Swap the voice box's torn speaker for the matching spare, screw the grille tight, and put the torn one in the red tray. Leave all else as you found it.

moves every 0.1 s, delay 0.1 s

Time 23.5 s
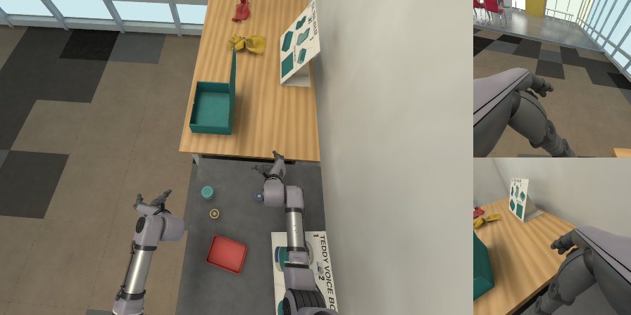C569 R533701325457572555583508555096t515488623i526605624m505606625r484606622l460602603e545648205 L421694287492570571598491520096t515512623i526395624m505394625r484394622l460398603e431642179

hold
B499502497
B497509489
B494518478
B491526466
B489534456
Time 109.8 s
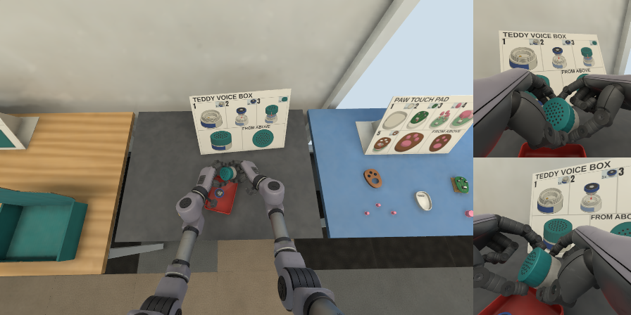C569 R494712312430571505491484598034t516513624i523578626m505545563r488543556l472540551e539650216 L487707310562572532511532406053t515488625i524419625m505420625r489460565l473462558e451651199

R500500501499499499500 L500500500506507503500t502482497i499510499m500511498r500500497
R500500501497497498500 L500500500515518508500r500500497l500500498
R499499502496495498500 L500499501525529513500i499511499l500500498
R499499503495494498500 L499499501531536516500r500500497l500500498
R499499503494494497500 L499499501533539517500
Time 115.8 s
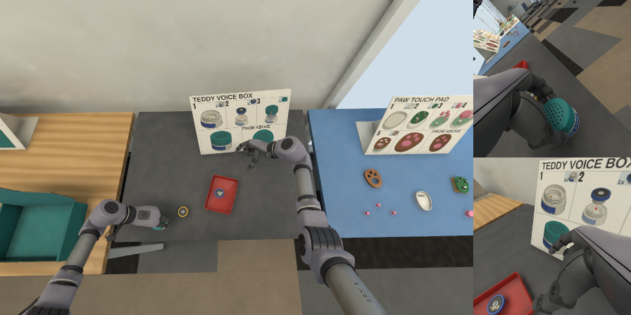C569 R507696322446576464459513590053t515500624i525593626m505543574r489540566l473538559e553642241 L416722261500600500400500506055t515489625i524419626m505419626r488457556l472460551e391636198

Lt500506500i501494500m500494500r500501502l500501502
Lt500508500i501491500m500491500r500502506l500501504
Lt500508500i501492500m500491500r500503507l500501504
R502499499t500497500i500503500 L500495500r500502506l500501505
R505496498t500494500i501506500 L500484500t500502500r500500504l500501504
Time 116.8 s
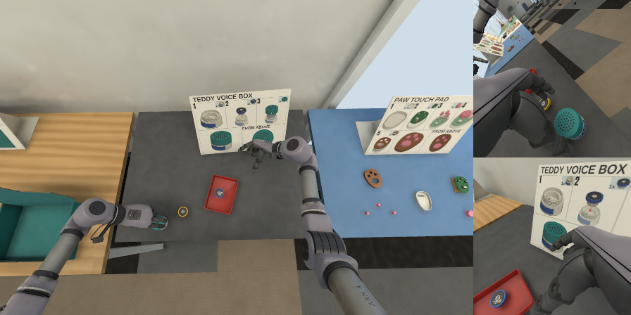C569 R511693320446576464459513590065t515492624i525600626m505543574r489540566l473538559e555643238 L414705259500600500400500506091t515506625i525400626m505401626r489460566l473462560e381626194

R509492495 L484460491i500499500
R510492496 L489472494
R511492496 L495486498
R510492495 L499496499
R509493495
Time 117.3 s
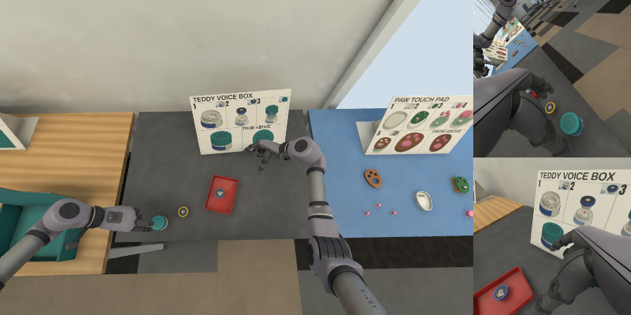C569 R516688318446576464459513590065t515492624i525600626m505543574r489540566l473538559e559644235 L408690256500600500400500506093t515507624i525399626m505399626r489460566l473462560e364604196

R507494497
R504497498
R501499499
hold
hold
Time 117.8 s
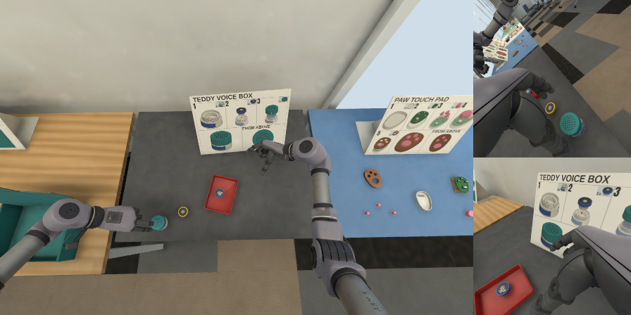C569 R519686316446576464459513590065t515492624i525600626m505543574r489540566l473538559e561645233 L408690256500600500400500506093t515507624i525399626m505399626r489460566l473462560e364604196

hold
hold
hold
hold
hold
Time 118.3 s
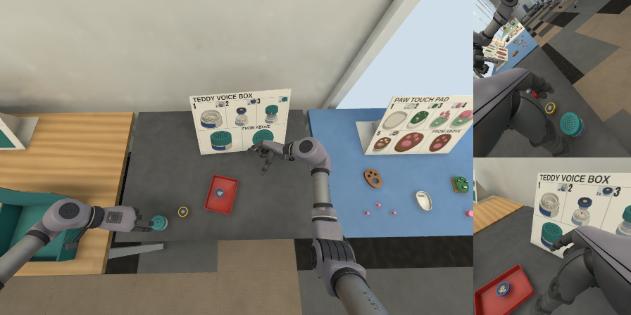C569 R519686316446576464459513590065t515492624i525600626m505543574r489540566l473538559e561645233 L408690256500600500400500506093t515507624i525399626m505399626r489460566l473462560e364604196

hold
hold
hold
hold
hold
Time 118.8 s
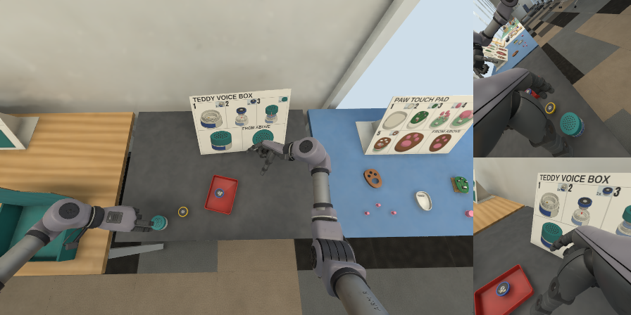C569 R519686316446576464459513590065t515492624i525600626m505543574r489540566l473538559e561645233 L408690256500600500400500506093t515507624i525399626m505399626r489460566l473462560e364604196

done
